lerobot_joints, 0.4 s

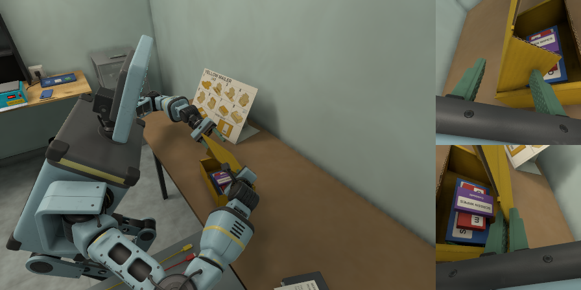R joints 113 49 -71 104 122 -43 -90, 563 -72 141, 15 91 -39, 71 18 68, 5. L joints 105 67 -67 129 82 -29 -44, 521 131 133, 48 -80 -37, -72 -12 -68, 60. Torso joints 244. Base. Camera 386 -755 783, 12 80 -59, 98 -17 -3
{"right_j1.pos": 113.0, "right_j2.pos": 49.2, "right_j3.pos": -71.2, "right_j4.pos": 104.3, "right_j5.pos": 122.1, "right_j6.pos": -43.0, "right_j7.pos": -90.0, "right_grip.pos": 5, "left_j1.pos": 105.3, "left_j2.pos": 66.5, "left_j3.pos": -67.4, "left_j4.pos": 128.8, "left_j5.pos": 82.1, "left_j6.pos": -28.8, "left_j7.pos": -44.0, "left_grip.pos": 54, "t1.pos": 243.8, "forward.pos": 0.0, "left.pos": 0.0, "turn_left.pos": 0.0}

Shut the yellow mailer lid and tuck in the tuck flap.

{"right_j1.pos": 110.1, "right_j2.pos": 51.4, "right_j3.pos": -70.9, "right_j4.pos": 108.6, "right_j5.pos": 118.7, "right_j6.pos": -37.6, "right_j7.pos": -94.6, "right_grip.pos": 0, "left_j1.pos": 101.3, "left_j2.pos": 67.8, "left_j3.pos": -67.6, "left_j4.pos": 132.1, "left_j5.pos": 68.5, "left_j6.pos": -24.2, "left_j7.pos": -40.0, "left_grip.pos": 54, "t1.pos": 244.3, "forward.pos": 0.3, "left.pos": -0.1, "turn_left.pos": 0.0}
